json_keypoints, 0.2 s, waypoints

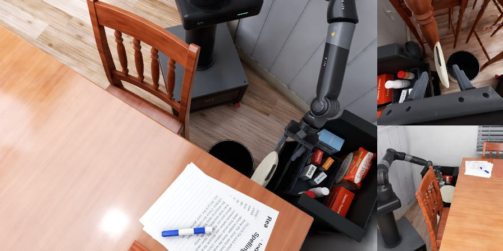R 722 127 674, 41 -51 -76, -73 -68 6, 63. Camera 837 -289 1667, -30 8 -95, 26 97 0
{"arm": {"points": [672.8, 188.3, 764.6, 752.3, 155.4, 671.2, 691.6, 99.4, 675.9]}}

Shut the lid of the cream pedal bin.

{"arm": {"points": [690.9, 179.8, 738.3, 770.8, 147.5, 645.1, 710.1, 91.3, 649.4]}}
